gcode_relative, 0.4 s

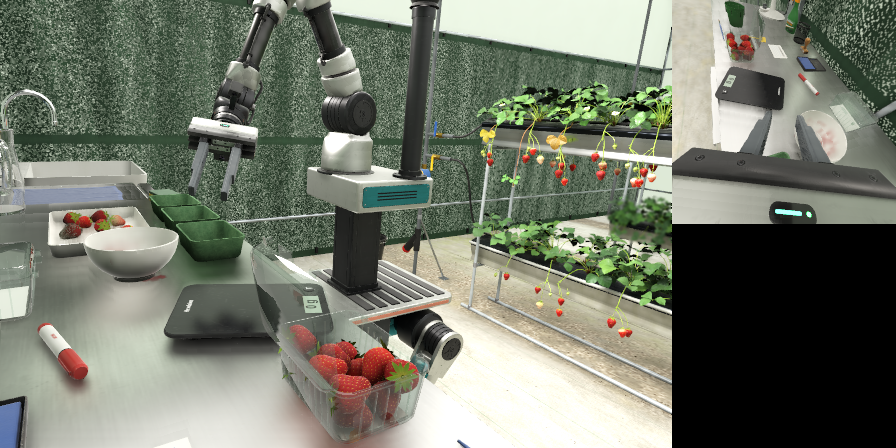R 468 253 150, 41 70 -59, 90 -42 13, 44. Camera 689 1056 299, -51 -83 -24, -86 51 5

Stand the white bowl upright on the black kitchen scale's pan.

G91 G1 X34.6 Y2.2 Z-33.5 A-3.2 B1.7 C-8.9 S44.3
